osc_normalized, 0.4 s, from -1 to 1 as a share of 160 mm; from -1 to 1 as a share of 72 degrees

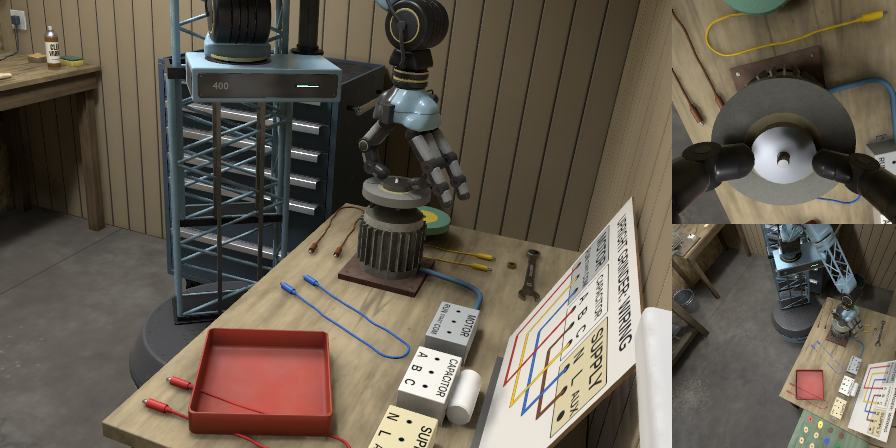R 634 206 183, 0 -1 -100, 82 57 0, 44, tips 0 -35 158, 30 117 163, 0 32 160, -30 119 162. Base. Camera 1642 -234 575, -87 28 -40, 28 96 7

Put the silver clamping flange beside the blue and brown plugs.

[0.001, 0.003, 0.009, 0.000, 0.000, 0.000, 0.62, 0.000, 0.014, 0.000, 0.000, -0.006, 0.006, 0.000, -0.017, 0.000, 0.000, -0.014, 0.012, 0.000, 0.000, 0.000]
